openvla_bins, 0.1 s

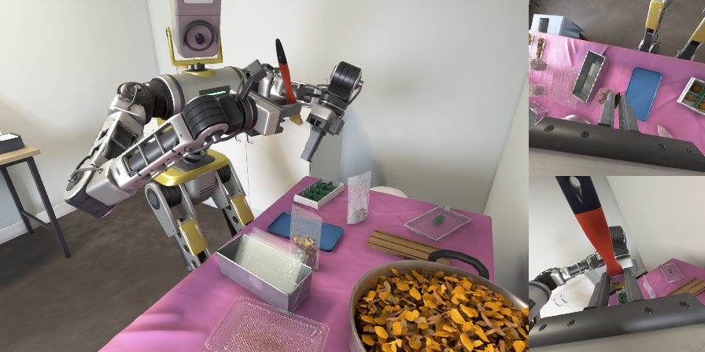R 53 -147 631, 71 -26 66, 68 50 -54, 25. L 108 -52 763, -42 89 17, 43 3 90, 9. Base. Camera 520, -4 -91 -42

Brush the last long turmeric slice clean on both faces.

136 130 136 128 128 128 35 124 113 126 117 134 138 20 128 128 128
